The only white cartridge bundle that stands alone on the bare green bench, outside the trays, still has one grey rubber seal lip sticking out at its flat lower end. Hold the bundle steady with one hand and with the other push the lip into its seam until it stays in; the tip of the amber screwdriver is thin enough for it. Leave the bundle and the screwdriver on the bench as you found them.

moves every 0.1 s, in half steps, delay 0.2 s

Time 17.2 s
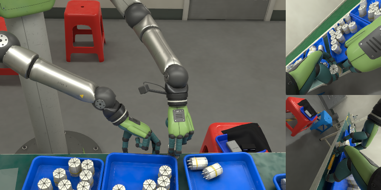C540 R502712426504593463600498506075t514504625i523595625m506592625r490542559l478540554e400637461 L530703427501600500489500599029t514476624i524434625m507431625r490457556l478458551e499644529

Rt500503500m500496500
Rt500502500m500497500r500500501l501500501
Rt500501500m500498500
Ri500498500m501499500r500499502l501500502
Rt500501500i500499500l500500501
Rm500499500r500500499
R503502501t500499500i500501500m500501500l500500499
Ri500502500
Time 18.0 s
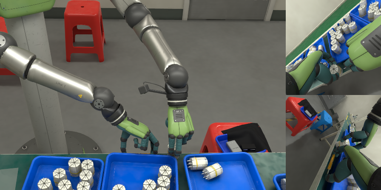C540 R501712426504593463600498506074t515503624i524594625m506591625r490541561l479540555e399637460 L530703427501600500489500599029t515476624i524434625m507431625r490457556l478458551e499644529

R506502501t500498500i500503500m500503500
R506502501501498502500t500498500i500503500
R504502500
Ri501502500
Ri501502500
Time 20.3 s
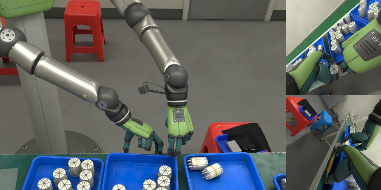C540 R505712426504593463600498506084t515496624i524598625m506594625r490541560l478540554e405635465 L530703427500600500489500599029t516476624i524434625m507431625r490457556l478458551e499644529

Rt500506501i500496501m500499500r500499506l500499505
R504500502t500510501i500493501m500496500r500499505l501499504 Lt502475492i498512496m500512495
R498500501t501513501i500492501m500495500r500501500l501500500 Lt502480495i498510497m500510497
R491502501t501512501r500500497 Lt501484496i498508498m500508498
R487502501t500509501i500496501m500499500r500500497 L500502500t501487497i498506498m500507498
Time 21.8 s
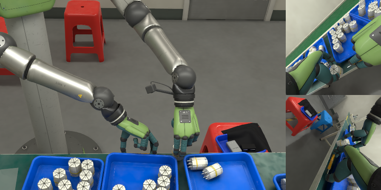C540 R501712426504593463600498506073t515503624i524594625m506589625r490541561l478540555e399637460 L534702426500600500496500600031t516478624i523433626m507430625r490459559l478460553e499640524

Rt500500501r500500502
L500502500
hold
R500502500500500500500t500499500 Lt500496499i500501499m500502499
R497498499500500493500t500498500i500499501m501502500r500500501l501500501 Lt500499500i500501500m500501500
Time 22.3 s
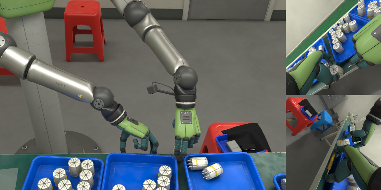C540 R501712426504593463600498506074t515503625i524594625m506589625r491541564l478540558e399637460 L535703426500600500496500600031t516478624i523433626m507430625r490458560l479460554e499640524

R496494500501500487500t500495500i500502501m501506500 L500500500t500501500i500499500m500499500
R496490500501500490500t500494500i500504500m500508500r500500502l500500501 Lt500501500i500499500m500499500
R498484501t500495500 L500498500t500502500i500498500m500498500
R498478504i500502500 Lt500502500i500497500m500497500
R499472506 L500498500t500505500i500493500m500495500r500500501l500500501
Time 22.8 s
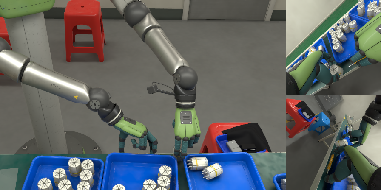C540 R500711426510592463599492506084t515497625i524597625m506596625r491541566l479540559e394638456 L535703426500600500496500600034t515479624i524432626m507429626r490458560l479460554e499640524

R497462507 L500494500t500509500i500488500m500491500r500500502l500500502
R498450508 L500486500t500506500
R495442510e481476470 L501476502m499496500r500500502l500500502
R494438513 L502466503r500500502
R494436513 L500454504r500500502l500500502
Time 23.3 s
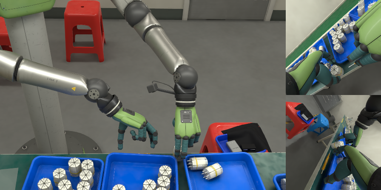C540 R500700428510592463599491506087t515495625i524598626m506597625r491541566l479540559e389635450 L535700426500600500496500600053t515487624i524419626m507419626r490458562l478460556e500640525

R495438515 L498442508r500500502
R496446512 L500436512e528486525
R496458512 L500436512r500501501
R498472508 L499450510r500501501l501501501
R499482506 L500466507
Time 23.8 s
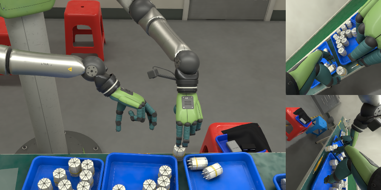C540 R498684431510592463599491506087t515495625i524598626m506597625r491541566l479540559e385630445 L535686428500600500496500600054t515488624i524419626m506419626r490458565l478460558e506637531

R499492503 L500484504r500501501
hold
hold
hold
hold
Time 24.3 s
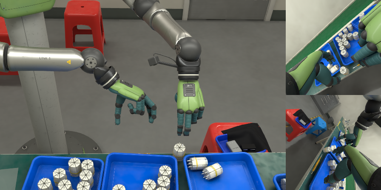C540 R498681432510592463599491506087t515495625i524598626m506597625r491541566l479540559e385629444 L535679429500600500496500600054t515488624i524419626m506419626r490460566l479461559e507636532

hold
R502498499
hold
hold
hold
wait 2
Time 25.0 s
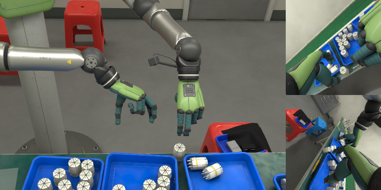C540 R498680432510592463599491506087t515495625i524598626m506597625r491541566l479540559e385629444 L535679429500600500496500600054t515488624i524419626m506419626r490460566l479461559e507636532

hold
hold
hold
hold
hold
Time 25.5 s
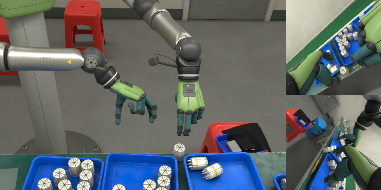C540 R498680432510592463599491506087t515495625i524598626m506597625r491541566l479540559e385629444 L535679429500600500496500600054t515488624i524419626m506419626r490460566l479461559e507636532

done
